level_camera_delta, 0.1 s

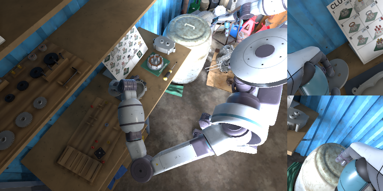R 560 1033 1072, 1 100 0, -68 0 73, 119, tips 21 -14 152, 30 130 154, 6 130 155. L -229 1053 540, -3 100 0, 86 3 -51, 20, tips 23 -30 134, 25 -85 136, 9 -56 80. Base. Camera 1185, -5 90 43, 100 5 0

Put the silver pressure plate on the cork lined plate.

R500500500500500500500t500500500 L541500543500502500485t501488496i502513495m500500501 B500500500
